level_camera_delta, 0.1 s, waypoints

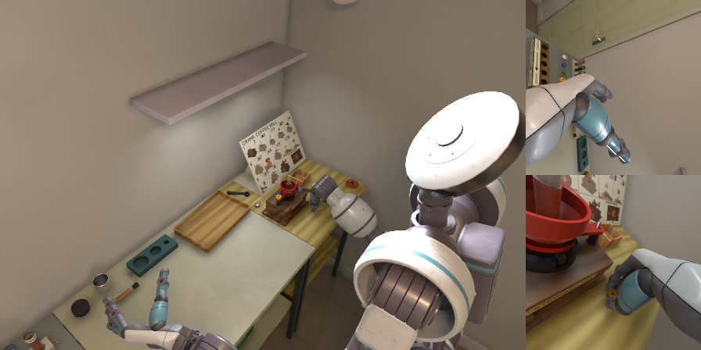R 301 1180 1233, 0 100 0, 18 0 98, 15, tips 21 38 153, 34 73 155, 8 74 154. L -266 749 476, -40 -11 91, 87 -36 34, 119, tips 21 14 152, 30 -130 154, 6 -130 154. Base. Camera 2001, 3 63 78, 100 -4 0

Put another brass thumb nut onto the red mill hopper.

R500490500501498500485t501507498i499497498m500498499 L500500500500500500500 B500500499
